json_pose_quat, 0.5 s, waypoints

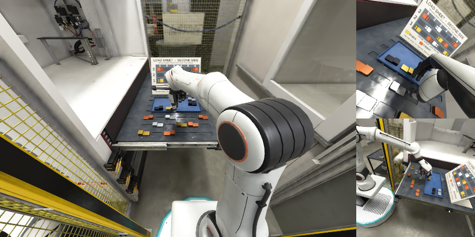R 665 181 86, -2 -2 -100, 100 0 -2, 34, tips 21 39 176, 33 94 178, 9 94 178, -14 57 92, -31 56 84. Base. Head 0 42. Camera 25 157 562, 74 0 -67, 0 -100 0
{"arm": {"position": [0.665, 0.181, 0.086], "rotation": [0.000, 0.706, 0.708, -0.012], "gripper": 0.034, "thumb": [0.021, 0.039, 0.176], "index": [0.033, 0.094, 0.178], "middle": [0.009, 0.094, 0.178], "ring": [-0.014, 0.057, 0.092], "little": [-0.031, 0.056, 0.084]}, "base": [0.000, 0.000, 0.000], "head": [0.002, 0.732]}

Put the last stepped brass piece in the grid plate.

{"arm": {"position": [0.736, 0.200, 0.070], "rotation": [0.000, 0.706, 0.708, -0.002], "thumb": [0.021, 0.038, 0.176], "ring": [-0.014, 0.057, 0.094], "little": [-0.030, 0.055, 0.084]}}
